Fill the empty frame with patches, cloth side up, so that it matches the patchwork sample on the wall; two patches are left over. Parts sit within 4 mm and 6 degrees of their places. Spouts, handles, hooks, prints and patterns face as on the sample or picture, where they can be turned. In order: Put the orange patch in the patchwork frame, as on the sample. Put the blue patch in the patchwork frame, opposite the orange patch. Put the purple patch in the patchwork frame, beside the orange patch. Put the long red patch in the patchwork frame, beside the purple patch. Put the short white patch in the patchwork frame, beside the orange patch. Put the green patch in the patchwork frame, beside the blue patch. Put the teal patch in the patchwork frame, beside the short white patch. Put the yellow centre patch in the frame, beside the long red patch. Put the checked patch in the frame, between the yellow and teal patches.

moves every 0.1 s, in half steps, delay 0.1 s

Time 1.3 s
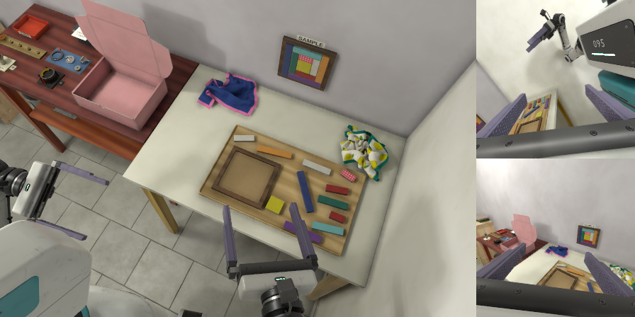C562 R512666310486525596598515511128e555715236 L416698319594514471468530410128e329750302

hold
B503500505
B512500517
B524501532
R499502507 B535501547
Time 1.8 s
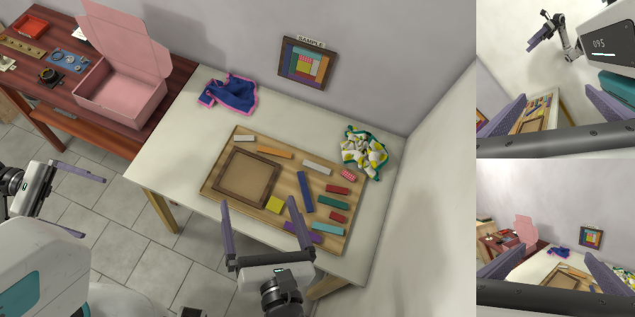C562 R509665319481525595598515516128e555715248 L412698324596515476472530409128e327750302

B543502558
R499500504 L499500501 B548503565
L497500500 B550503567
B548503566
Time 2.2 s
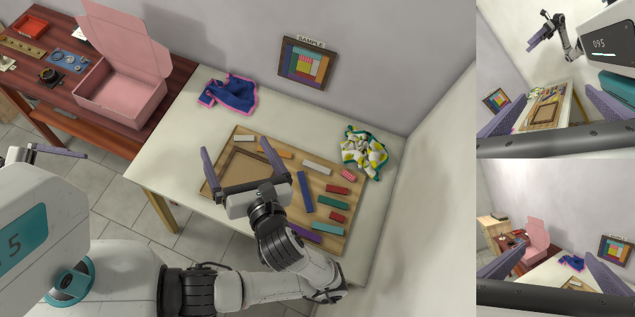C562 R493666357463525589593515534128e553715294 L397698342599514495490530405128e318750304

B543503560
B536502550
B527501536
B515500521
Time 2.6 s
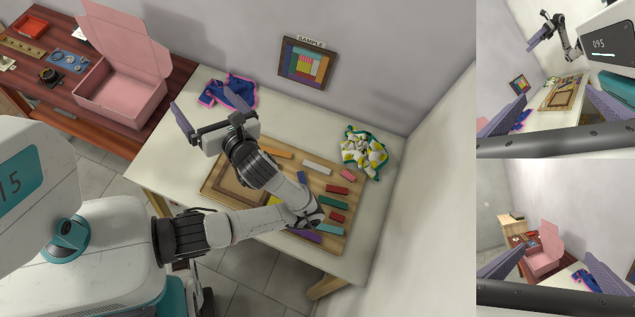C562 R475666384449526582586515548128e544715331 L382699354598514510505530405128e310750304

R503500494 B504500506
R504498493 L503498497 B499500493
B499500483
B500500475
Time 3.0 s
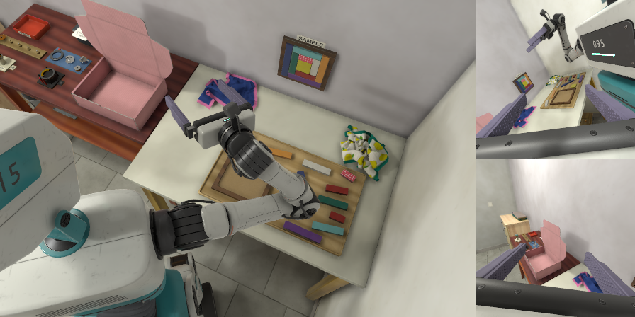C562 R476665383450525583587515547128e544715331 L383698355599514509504530405128e310750306

R501502501 L501502501 B500500467
R501500499 B500500459
B501500451
R501500499 B501500444
